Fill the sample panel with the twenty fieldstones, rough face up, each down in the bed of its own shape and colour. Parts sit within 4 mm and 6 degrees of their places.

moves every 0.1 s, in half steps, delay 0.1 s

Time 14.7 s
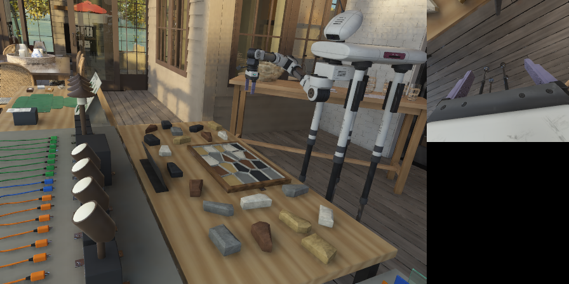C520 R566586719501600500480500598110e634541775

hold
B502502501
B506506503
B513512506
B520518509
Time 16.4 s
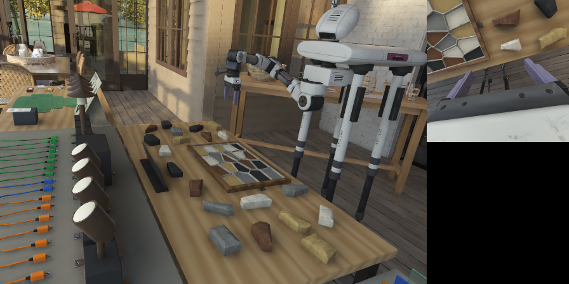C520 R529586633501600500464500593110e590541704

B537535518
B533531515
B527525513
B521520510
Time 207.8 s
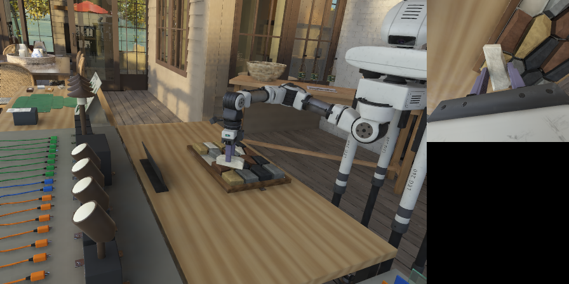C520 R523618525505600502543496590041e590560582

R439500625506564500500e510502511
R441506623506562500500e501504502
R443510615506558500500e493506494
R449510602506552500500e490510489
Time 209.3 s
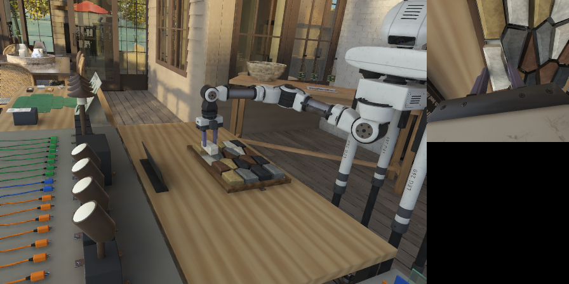C520 R506621561508600503587491548041e589562581

hold
R502516499
R504534499
R504544499499498498500
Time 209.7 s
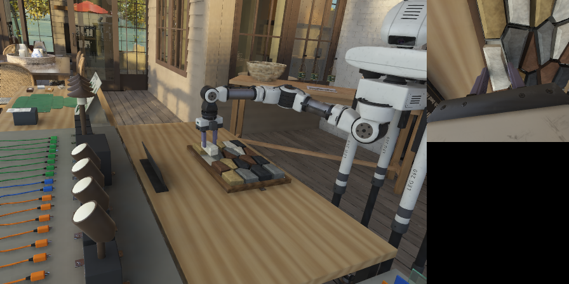C520 R506624561508600504587491548041e589564581

R502540501
R502532501
R502524501
R500516500
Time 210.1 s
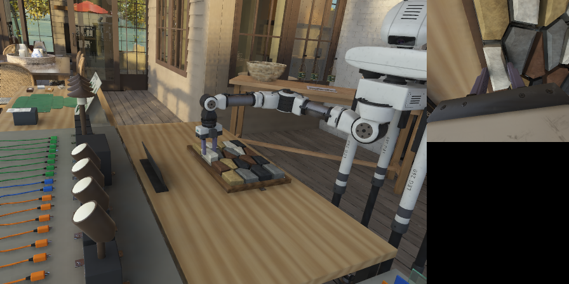C520 R506632561509600503587491549041e588568582

R500512500500500500510
R500506500500500500504
R500498500500500500508
R500486500
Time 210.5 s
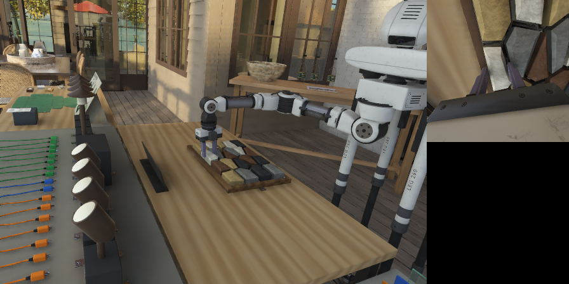C520 R506633561509600503587491549051e588569582

R501476498e501480498
R501480498
hold
hold
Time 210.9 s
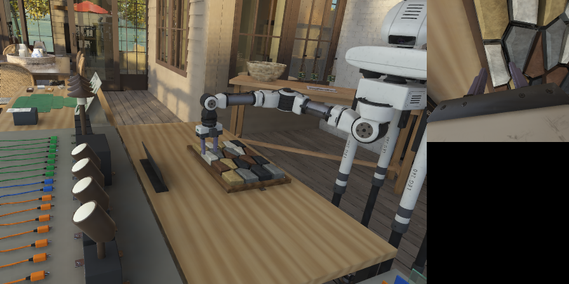C520 R506630560509600503587491549049e588566582

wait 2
R500492500
R500482500500500500540
R501460498500500500540
R505440495500500500540
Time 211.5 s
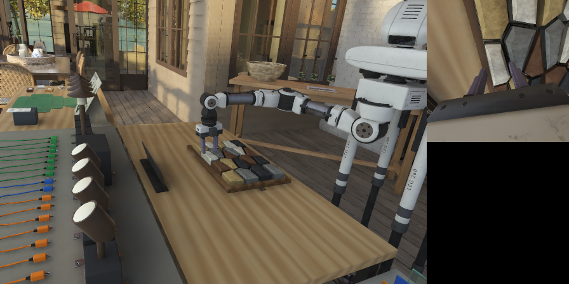C520 R506628560509600503587491549049e588566582

R521422485499500502540
R536412474499500504540e530452520
R548410465498500506533e539444525
R556410459497500505500e543444524
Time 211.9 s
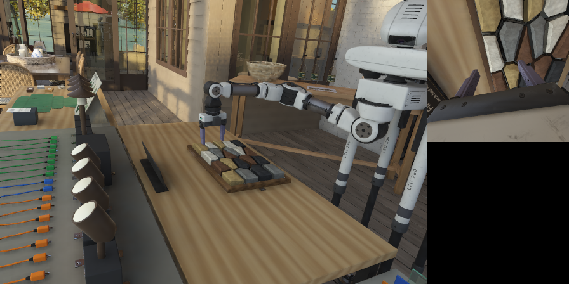C520 R510613558507600503587492549089e592558584

R563412454497500505500
R563412454497500505500
R559416457497500505500
R551426462497500503500e533458509
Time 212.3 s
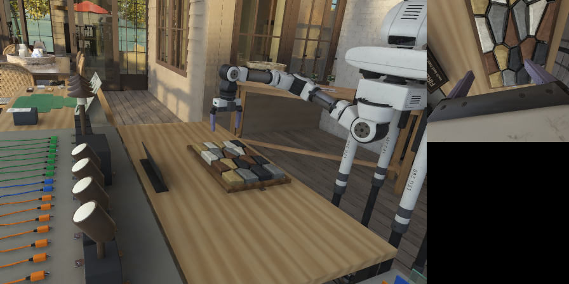C520 R524593548502600501587498549110e603546589

R536450474498500501500
R521472485
R507490496
R502496499500500500500
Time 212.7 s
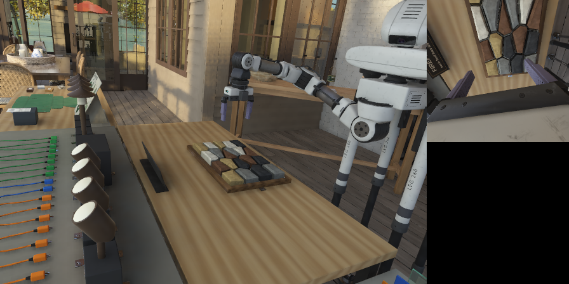C520 R530583543500600500587500549110e606542589

R500500500
hold
hold
hold
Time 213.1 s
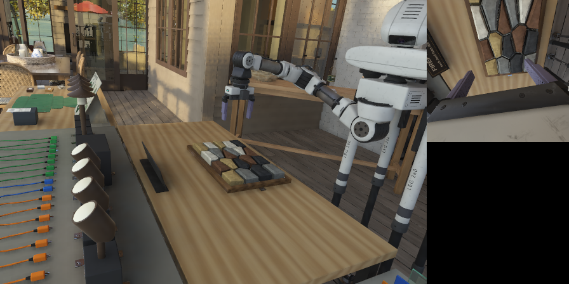C520 R530583543500600500587500549110e606541589

hold
hold
hold
hold
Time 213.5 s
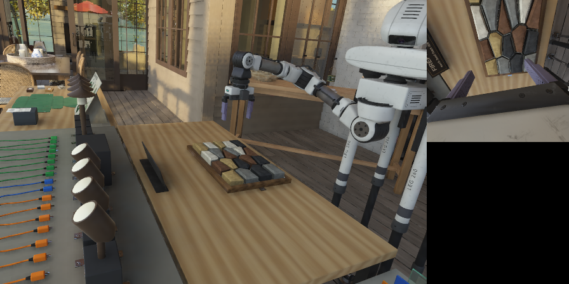C520 R530583543500600500587500549110e606541589

hold
hold
hold
hold
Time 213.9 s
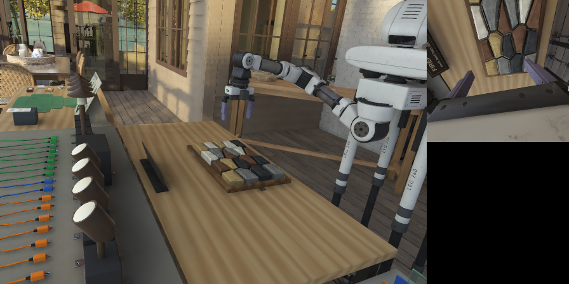C520 R530583543500600500587500549110e606541589

done
